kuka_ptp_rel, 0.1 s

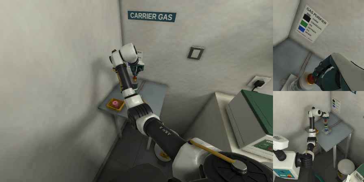R joints 57 -3 74 -31 -101 38, 623 -283 240, 3 -1 -100, 65 -76 3, 0, tips 15 41 123, 24 51 125, 6 52 124, -10 41 63, -21 39 57. Torso joints 360. Base. Head -25 40. Camera 75 -35 619, 68 -32 -66, -42 -91 1

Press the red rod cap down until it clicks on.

PTP_REL {A1 0.83, A2 -0.06, A3 0.32, A4 -0.16, A5 -0.96, A6 -0.52}
GRIP(0.4)
